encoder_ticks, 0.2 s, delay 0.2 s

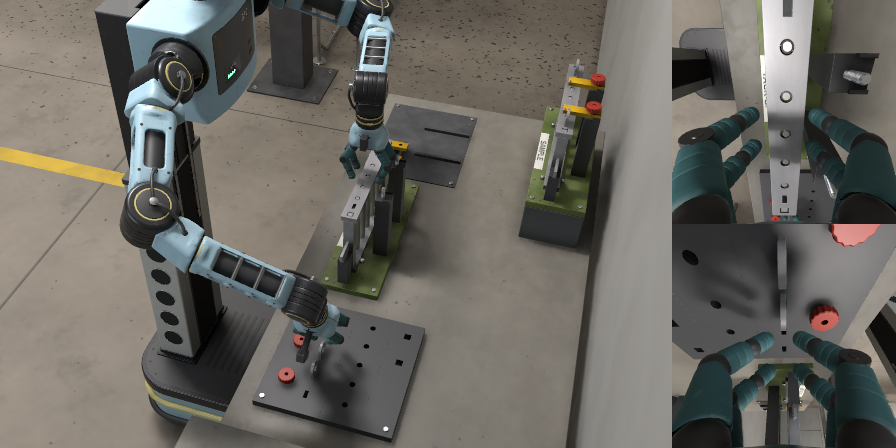R joints 37 68 -60 77 -73 66 -5, 436 -374 65, 0 47 -88, -100 0 0, 16, tips 18 -17 131, 19 16 131, -19 16 131, -19 -16 131. L joints 70 19 -84 99 -109 92 79, 413 5 173, 0 0 -100, 100 0 0, 46, tips 18 31 131, 19 -31 131, -19 -31 131, -19 31 131. Torso joints 808. Base. Camera 779 -1359 1319, -23 70 -68, 95 31 0
2468,2824,1366,2928,1215,2802,1986,16,18,-17,131,19,16,131,-19,16,131,-19,-16,131,2844,2269,1095,3180,808,3095,2943,46,18,31,131,19,-31,131,-19,-31,131,-19,31,131,808,0,0,2048

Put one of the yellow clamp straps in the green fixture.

2468,2825,1366,2930,1215,2802,1987,17,18,-17,131,19,16,131,-19,16,131,-19,-17,131,2870,2431,1111,3340,857,3114,2730,45,19,31,131,19,-31,131,-19,-31,132,-19,31,131,808,0,0,2048
